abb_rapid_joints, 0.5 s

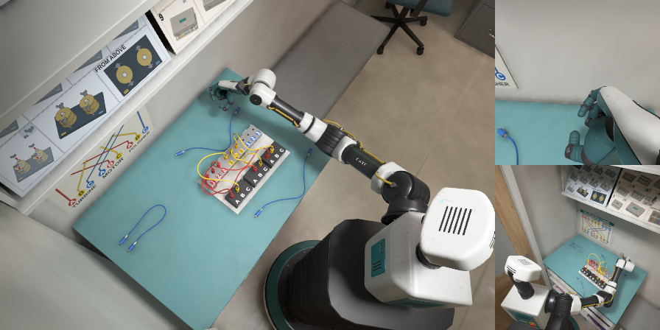R joints 38 43 69 48 -59 36, 622 -535 116, 41 45 -79, 77 -64 3, 14, tips 17 27 107, 18 67 108, 7 43 75, -10 40 66, -22 39 60. Torso joints 340. Base. Camera 448 212 1272, 1 -41 -91, -99 -15 5
MoveAbsJ [38.3,43.4,69.4,48.1,-59.2,36.0], vmax, fine, tool0;
g_MoveTo 13.8;
Set_thumb [17.5,26.5,106.6];
Set_index [17.6,67.3,107.9];
Set_middle [6.6,43.4,74.9];
Set_ring [-9.8,40.2,65.9];
Set_little [-21.5,39.0,59.6];
Set_torso [339.6];
Set_base [0.0,0.0,0.0];

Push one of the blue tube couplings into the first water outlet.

MoveAbsJ [46.3,25.1,64.3,23.3,-60.7,43.2], vmax, fine, tool0;
g_MoveTo 14.1;
Set_thumb [17.5,26.0,106.4];
Set_index [17.7,67.6,107.8];
Set_ring [-9.8,40.8,65.1];
Set_little [-21.0,39.2,59.1];
